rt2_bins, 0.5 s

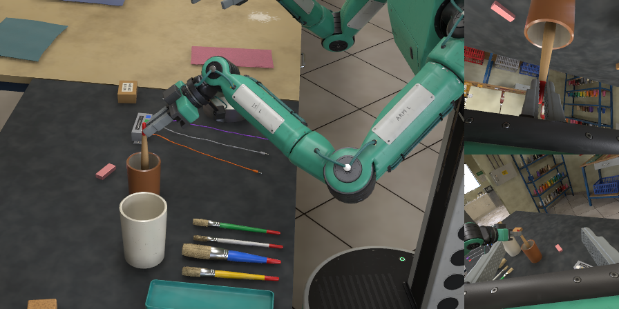R 595 -197 1215, 77 62 -14, 59 -78 -23, 110. L 761 157 1061, 77 7 -63, -8 100 1, 8. Camera 777 1639 2038, -12 -81 -58, -99 11 5

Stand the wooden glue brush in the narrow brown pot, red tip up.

0 129 128 128 128 128 128 0 129 129 127 127 128 126 117
